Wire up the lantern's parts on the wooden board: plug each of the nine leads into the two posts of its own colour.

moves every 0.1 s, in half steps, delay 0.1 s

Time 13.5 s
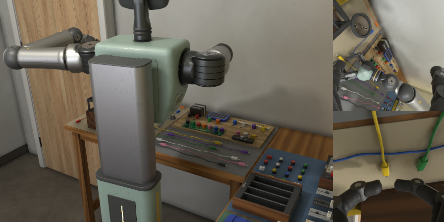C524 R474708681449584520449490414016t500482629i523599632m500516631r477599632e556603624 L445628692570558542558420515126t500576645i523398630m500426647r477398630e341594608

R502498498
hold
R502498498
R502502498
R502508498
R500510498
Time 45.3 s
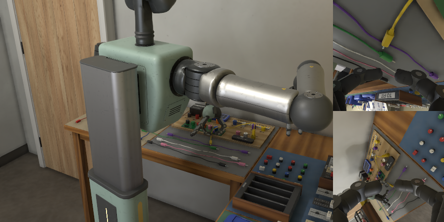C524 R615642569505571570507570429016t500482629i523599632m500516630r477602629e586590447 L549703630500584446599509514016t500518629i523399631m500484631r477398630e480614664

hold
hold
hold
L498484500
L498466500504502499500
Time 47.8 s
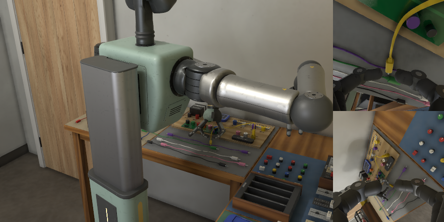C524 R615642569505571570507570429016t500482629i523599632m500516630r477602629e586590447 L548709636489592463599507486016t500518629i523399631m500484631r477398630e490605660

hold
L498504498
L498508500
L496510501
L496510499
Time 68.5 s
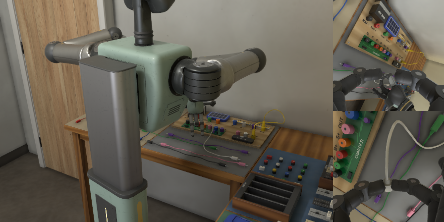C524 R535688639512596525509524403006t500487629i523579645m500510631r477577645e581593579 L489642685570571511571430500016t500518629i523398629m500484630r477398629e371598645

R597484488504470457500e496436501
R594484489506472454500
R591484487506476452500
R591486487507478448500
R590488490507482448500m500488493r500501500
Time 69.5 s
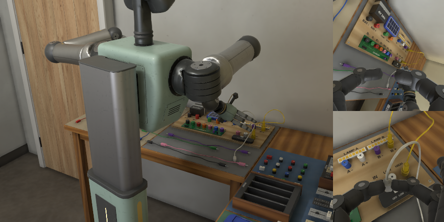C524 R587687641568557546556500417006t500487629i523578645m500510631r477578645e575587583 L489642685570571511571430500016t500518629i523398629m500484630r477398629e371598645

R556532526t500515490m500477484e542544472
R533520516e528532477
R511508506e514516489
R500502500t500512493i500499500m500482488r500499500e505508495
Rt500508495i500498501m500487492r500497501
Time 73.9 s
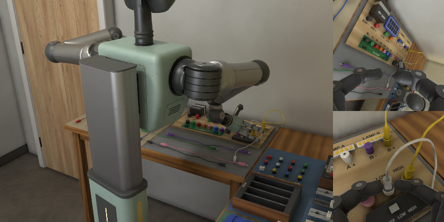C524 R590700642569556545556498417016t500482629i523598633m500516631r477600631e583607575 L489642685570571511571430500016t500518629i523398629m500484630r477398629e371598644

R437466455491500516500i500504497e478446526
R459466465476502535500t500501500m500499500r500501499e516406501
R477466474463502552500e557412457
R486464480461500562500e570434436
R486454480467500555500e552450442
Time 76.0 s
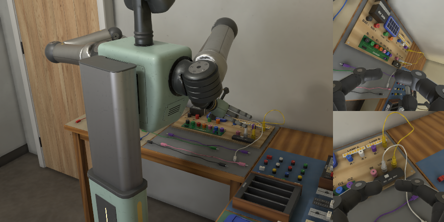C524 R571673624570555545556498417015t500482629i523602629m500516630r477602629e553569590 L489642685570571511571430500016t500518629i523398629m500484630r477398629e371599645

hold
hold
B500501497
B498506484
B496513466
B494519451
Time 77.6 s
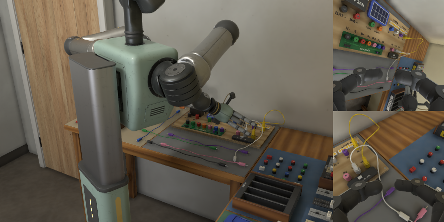C524 R577672607578555529537498407015t500482629i523602629m500516630r477602629e552568578 L510642683571571496569430485016t500518629i523398629m500484630r477398629e386599669

R515486471503500516500 L521514468498502513500
R526478451503502526500e565432421 L535524449498504521500
R532472439504504536500e587416376 L547534436497504527500
R533466435508504541500 L551538432497504529500
R531466435508506541500 L548538430497504529500
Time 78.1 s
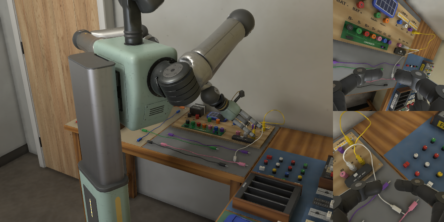C524 R582668596564570530534509406015t500482629i523602629m500516630r477602629e572552550 L517649672558581492580442484016t500518629i523398629m500484630r477398629e405587681

R530464431508508541500 L550540428495504529500
R531462427509510539500 L551542424496506531500e650446532
R537462422513512536500 L555546421496506531500e662454517
R539460416516512534500 L558548418493506530500e663470503
R539462414520514529500 L558548416493506526500e654488488
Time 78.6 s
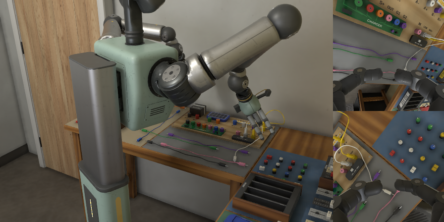C524 R591658578539586533519528406015t500482629i523602629m500516630r477602629e584550493 L531662653532594487592466482016t500518629i523398629m500484630r477398629e445575688

R536464418525514524500 L554546419494506521500e640498478
R533466425526512520500 L550544426493506518500
R528468432525510516500 L545540433493506516500
R526472440525508514500 L542538440492504514500
R524474445527508513500 L541538444490504514500
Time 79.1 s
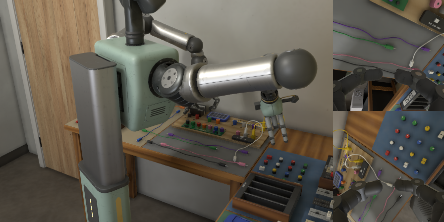C524 R600649558526583550502551414015t500482629i523602629m500516630r477602629e570577446 L545674632512597479596483479016t500518629i523398629m500484630r477398629e477578680

R524474443529506513500e431656423 L547542436486504515500
R524476441529504513500e427628446 L553548425485506517500
R521482447520504511500 L557552421481506520500
R512486467513504506500 L557552421479506520500
R504490487507502503500 L555554425479506520500
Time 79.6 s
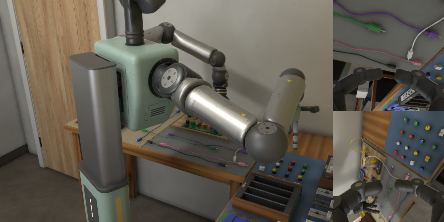C524 R607643543520571567492569428015t500482629i523602629m500516630r477602629e554607433 L559687612494594466597497476016t500518629i523398629m500484630r477398629e503590664

L552558428479506520500
L542564441481504518500
L529568460484502515500
L515556481491500508500
R496496501 L505538495496500501500
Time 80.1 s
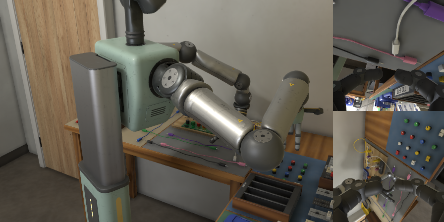C524 R607642542520570568491571430015t500482629i523602629m500516630r477602629e553607433 L570705596476584451595510470016t500518629i523398629m500484630r477398629e520606637

L498518502
L496504503
hold
hold
hold
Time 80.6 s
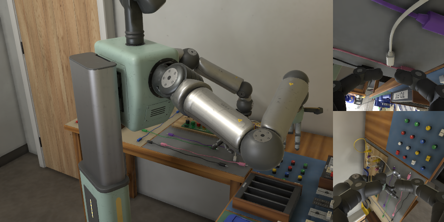C524 R607642543520571568491570430015t500482629i523602629m500516630r477602629e554607433 L571708596476583450595510470016t500518629i523398629m500484630r477398629e520608635

hold
hold
R494496503 L494498503
hold
L494498503
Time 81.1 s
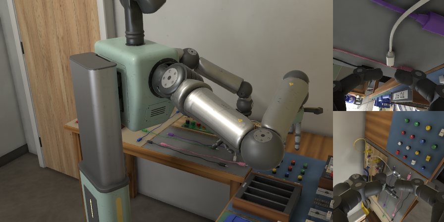C524 R607642543520571568491571430015t500482629i523602629m500516630r477602629e554607433 L571708596476583450595510471016t500518629i523398629m500484630r477398629e520608636

hold
hold
L498500498500498500500
L498504500500492500500
L496508503500488500500
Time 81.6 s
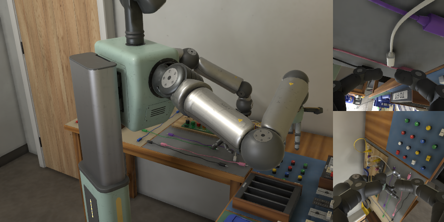C524 R607642543520570568491571430015t500482629i523602629m500516630r477602629e554607433 L571709596477583450596510473016t500518629i523398629m500484630r477398629e519608637

L496508503500488500500
L496510503500492498500
L496510499
L496510499
L498510500
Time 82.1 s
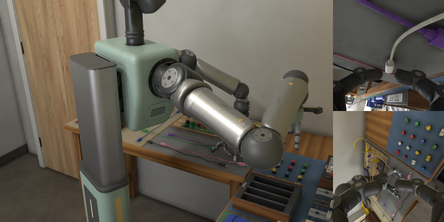C524 R607642543520570568491571430015t500482629i523602629m500516630r477602629e554607433 L571712596481583448597509479016t500518629i523398629m500484630r477398629e517611639

L496510501
L496508501
L496508501
L498510500
L496498501
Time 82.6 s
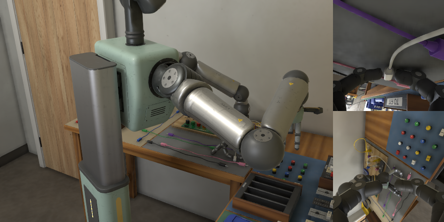C524 R607642543520570568491571430015t500482629i523602629m500516630r477602629e554607433 L571715596481583448597509479015t500517628i523397629m500484630r477398629e518613638

L496496501
Lt500501501
hold
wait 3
L496500499t500496500m500504500
Lt500495500m500505500
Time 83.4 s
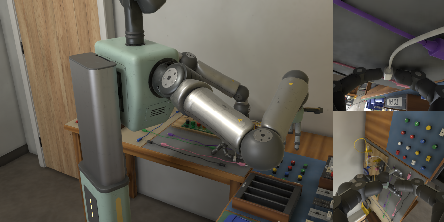C524 R607642543520570568491571430015t500482629i523602629m500516630r477602629e554607433 L571714596481583448597509479015t500517629i523397629m500485630r477398629e518612638

hold
L496500501t500496500m500502500
Lt500497497i500503503m500508495r500502502
Lt500491494i500505505m500517489r500505504
Lt500487491i500506505m500523483r500506505
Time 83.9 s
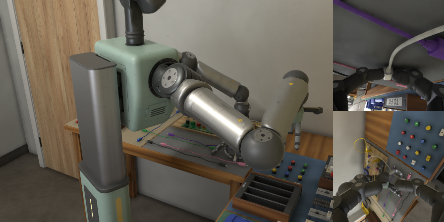C524 R607642543520570568491571430015t500482629i523602629m500516630r477602629e554607433 L571715596481583448597509479008t500513628i523398629m500488630r477398630e518613638

Lt500491494i500506505m500518488r500506505
Lt500489494i500506505m500519488r500506505
Lt500488493i500506505m500521486r500507505
L498496500t500487492m500523484r500507505
L498480498i500506505r500507504
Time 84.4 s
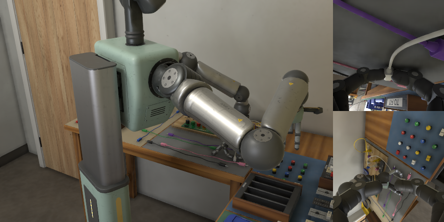C524 R607642543520570568491571430015t500482629i523602629m500516630r477602629e554607433 L571715596480584449597510478007t500513628i523400631m500489630r477408637e518612637

L498458498t500486491i500506505m500524483r500507504
L498422500502500498500t500487492i500506505m500522485r500507504
L496394501503500495500t500491495i500507505m500517490r500507504
L496384499514506485500t500493496i500507504m500513492r500507504
L495388505526512473500t500494497i500504503m500512493r500505502
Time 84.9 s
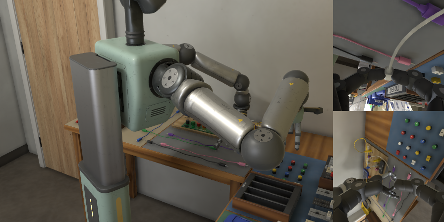C524 R607642543520570568491571430015t500482629i523602629m500516630r477602629e554607433 L571696596483586451597507479006t500513628i523409639m500489631r477418643e514598649

L503400526530518466500i500503502
L511420549530520466500i500504502
L519448572529522468500i500500499r500501500
L524472589529526470500i500497498
L527482601530528472500t500493496m500513492
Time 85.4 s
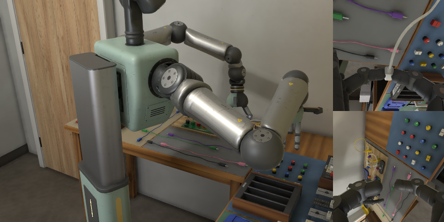C524 R607642543520570568491571430015t500482629i523602629m500516630r477602629e554607433 L575676609506597478591486460007t500513628i523417644m500489631r477423645e507578658

L527484601530528472500r500499500
L526486599530528472500t500491495m500515490
L526486597530528472500t500490494m500518488
L526486599531528472500t500491495m500515490r500501500
L526486599533526472500t500490494m500518488
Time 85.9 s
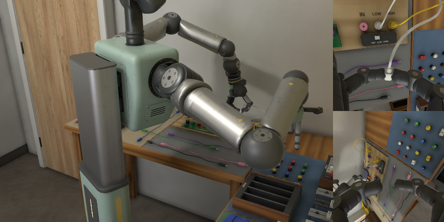C524 R607642543520570568491571430015t500482629i523602629m500516630r477602629e554607433 L584672637528596500571480432006t500513628i523414642m500489631r477422645e499571664

L524488597535524469500t500489493m500520486e468488524
L523490593536522465500t500487492m500522484e461506533
L525494593538520463500t500486491m500524482r500499500e460528540
L524510589540516462500e461552542
L524540575541514460500e467588541
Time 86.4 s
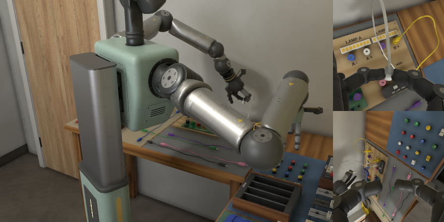C524 R607642543520570568491571430015t500482629i523602629m500516630r477602629e554607433 L593669664558579521548488413006t500513628i523414642m500489631r477422645e489575673

L518570554538510463500e481606528
L512588532528504475500e505596505
L508586513516502485500
L506568501
L504544499501500496500
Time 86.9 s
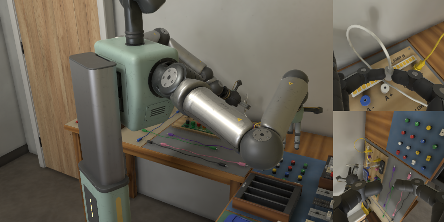C524 R607642543520571568491570430015t500482629i523602629m500516630r477602629e554607433 L598688674575557534541501409006t500513628i523414642m500489631r477422645e489596675

L502520498t500487493m500522484r500501500
Lt500491495i500499499m500517488r500502501
Lt500494497m500512492r500502501
L496500501i500498499
Lr500499500
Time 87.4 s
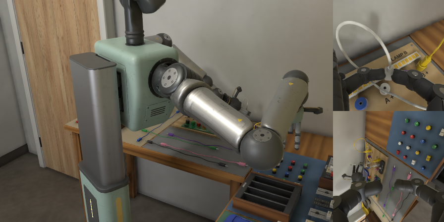C524 R607642543520570568491571430015t500482629i523602629m500516630r477602629e554607433 L598692674576556534541501409006t500513628i523416643m500489631r477424646e490598674

L496500499i500495497
L492502491501502496500
L489506484503502493500
L487514482503500495500
L489520484
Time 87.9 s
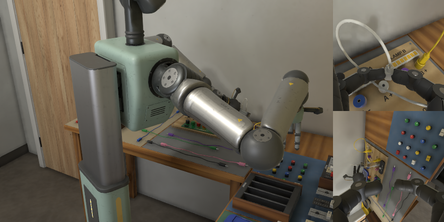C524 R607642543520570568491571430015t500482629i523602629m500516630r477602629e554607433 L597694672577553534540501408006t500513628i523412641m500489631r477422646e490600674

L492528491
L493528497
L482516499
L472502501
L464496503
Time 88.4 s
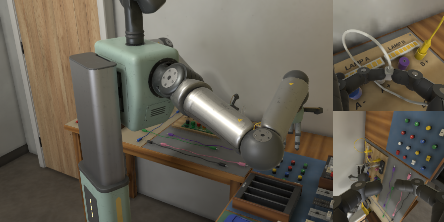C524 R607642543520571568491571430015t500482629i523602629m500516630r477602629e554607433 L594700670577553535540501409006t500513628i523412640m500489631r477422646e490603673

L459498499
L457498500e473502517
L465496500e469512518
L484488501
L509482504
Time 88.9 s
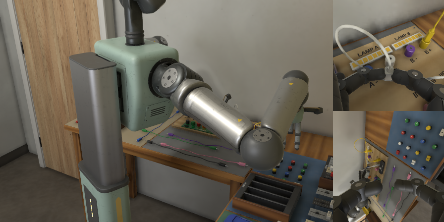C524 R607642543520570568491571430015t500482629i523602629m500516630r477602629e554607433 L585699670577553535540501409006t500513628i523412640m500489631r477422646e483602678

L535484512
L548492518
L553500521
L546502520
L525500512t500493496m500513493r500500499
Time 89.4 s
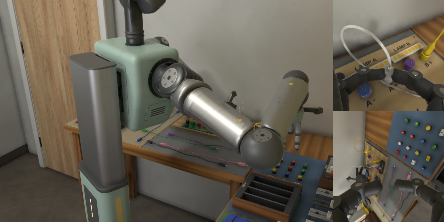C524 R607642543520571568491570430015t500482629i523602629m500516630r477602629e554607433 L596697674578553535540501408006t500513628i523412640m500489631r477422646e489604674

L505498503m500512493
hold
hold
hold
hold
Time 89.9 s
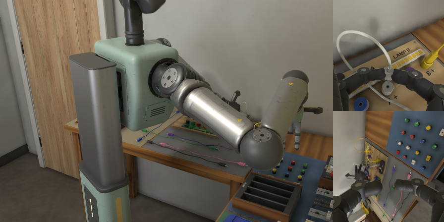C524 R607642543520570568491571430015t500482629i523602629m500516630r477602629e554607433 L598697675578553535540501408006t500513628i523412640m500489631r477423645e489604674

L489502496t500491495m500515490
L480502491498500500500m500516490
L482504493
L494508499
L498520500
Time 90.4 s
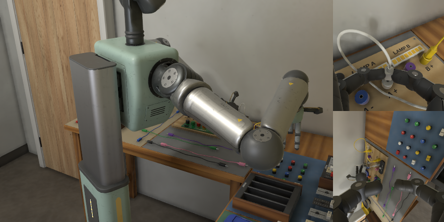C524 R607642543520570568491571430015t500482629i523602629m500516630r477602629e554607433 L596699674577553534540500409006t500513628i523412640m500489631r477423645e488605674

L498526500
L498520500
L496510501t500489493m500519487
Lt500487492m500522485
Lt500485490m500524482
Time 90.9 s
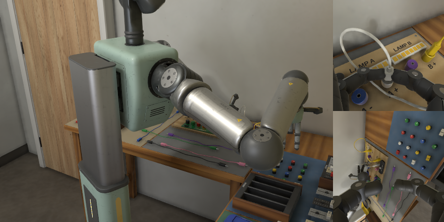C524 R607642543520570568491571430015t500482629i523602629m500516630r477602629e554607433 L596701674578553534540500409006t500513628i523412640m500489631r477423645e489607673

Lt500483489m500527479
L496506501i500499499r500499500
L496502503t500489493i500496497m500520487r500492496
L498498502t500498498i500493495m500506496r500485492
L503498504t500503501i500485488m500497500r500481489
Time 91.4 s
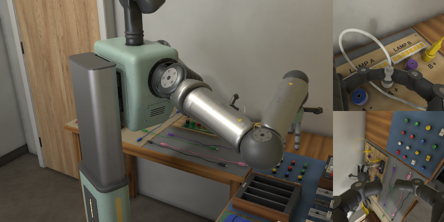C524 R607642543520571568491571430015t500482629i523602629m500516630r477602629e554607433 L596701674577553534540500408006t500513628i523411640m500489631r477416642e489606673

L505498505t500503501m500496500r500484489
Lt500503501i500491493m500496500r500489491
Lt500503501i500493494
Li500496496m500499500r500498498
Lt500501500
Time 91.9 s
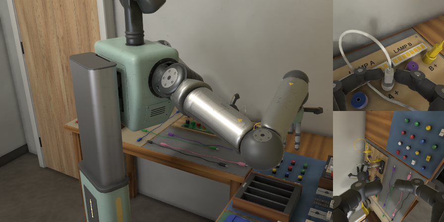C524 R607642543520570568491571430015t500482629i523602629m500516630r477602629e554607433 L597701674577553534540500408015t500517629i523398629m500485631r477402633e490607673

Lt500499500m500501500
Lt500496500m500503500r500494495
L498500500t500495500m500505500
L498502500t500495500m500505500
L496504499t500501500m500501500
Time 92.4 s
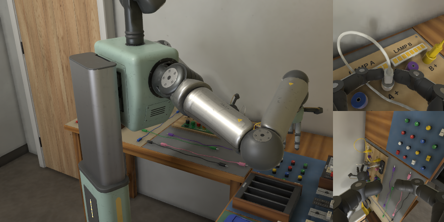C524 R607642543520570568491571430015t500482629i523602629m500516630r477602629e554607433 L597702674577553534540500408009t500514629i523397629m500488631r477398630e490607673

L496510499t500495496i500503502m500511493r500501500
L494520499t500487491i500505504m500522484r500504503
L493522497t500480486i500506505m500529476r500506505
L489526496i500506505m500528478r500506505
L489528498i500506505r500506505
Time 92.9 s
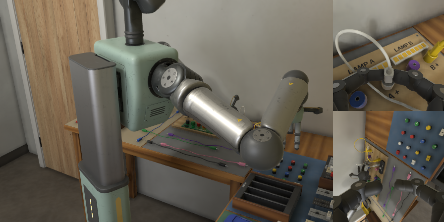C524 R607642542520570568491571430015t500482629i523602629m500516630r477602629e554607433 L597704674578553534541500409007t500513628i523403634m500489629r477403634e490609672

L492524499i500507505r500506505
Li500507504m500529478r500507504
Li500507504r500507504
Li500507504r500505503
L494514499t500483488i500504502m500527480r500501501
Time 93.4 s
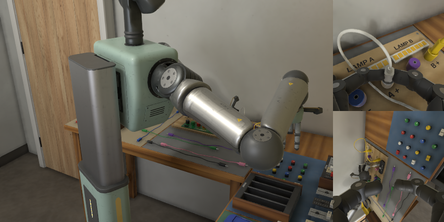C524 R607642542520570568491571430015t500482629i523602629m500516630r477602629e554607433 L597704674578552535541500409007t500513628i523413640m500489629r477412640e490609672

L496504501t500490494i500495497m500517490r500495497
L496498503t500500499i500486491m500502498r500488491
L498498502t500504501m500495501
L496498503500500500500t500505501i500491493m500494501r500490492
L496498501i500494495m500494502
